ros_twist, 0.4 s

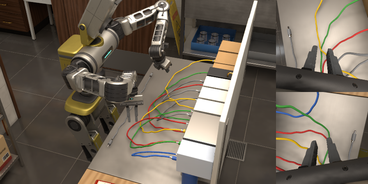R 297 -159 166, 18 -38 -90, -91 -41 -1, 23. L 315 290 169, 9 52 -85, 91 -39 -14, 23. Base. Camera 812 -1283 1297, -31 72 -62, 93 36 -4

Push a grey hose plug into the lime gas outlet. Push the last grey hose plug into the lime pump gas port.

right_twist: {linear: {x: -0.145, y: -0.002, z: -0.107}, angular: {x: -0.01, y: 0.03, z: -0.61}}
right_gripper: {position: 0.023}
left_twist: {linear: {x: -0.118, y: 0.137, z: -0.120}, angular: {x: -0.19, y: -0.17, z: 0.64}}
left_gripper: {position: 0.023}
cmd_vel: {linear: {x: 0.000, y: 0.000}, angular: {z: 0.000}}
